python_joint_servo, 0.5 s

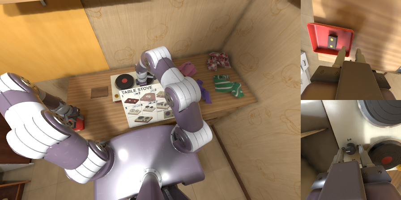R joints -14 46 29 71 0 34 -76, 504 -77 82, -1 0 -100, 100 0 -1, 50. L joints 34 32 38 91 0 18 -31, 371 396 82, 1 1 -100, 6 -100 -1, 34. Torso joints 771. Base. Camera 6 -13 829, 46 -11 -88, -23 -97 0
right.servo_j([-0.244, 0.807, 0.506, 1.234, 0.006, 0.601, -1.334])
right.gripper.move(0.050)
left.servo_j([0.589, 0.562, 0.656, 1.586, 0.003, 0.319, -0.533])
left.gripper.move(0.034)
torso.move(0.771)
base.move(0.000, 0.000, 0.000)

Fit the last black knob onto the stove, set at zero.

right.servo_j([-0.030, 0.739, 0.520, 1.290, 0.004, 0.601, -1.545])
